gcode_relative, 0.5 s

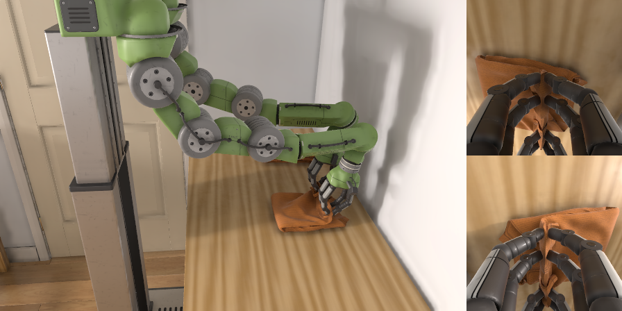R 571 -59 843, -23 6 -97, -97 -2 23, 2, tips 19 -6 147, 18 12 146, -18 9 147, -18 -9 147. L 571 69 845, -23 -6 -97, 97 1 -23, 1, tips 18 6 146, 18 -11 146, -18 -11 146, -18 7 146. Base. Camera 193 -1037 1554, 7 88 -46, 100 -8 0

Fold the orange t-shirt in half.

T1 G91 G1 X9.0 Y0.2 Z-14.1 A-0.3 B1.6 C-0.1 S0.0
T2 G91 G1 X8.9 Y0.0 Z-14.1 A-0.2 B1.4 C-0.1 S0.0
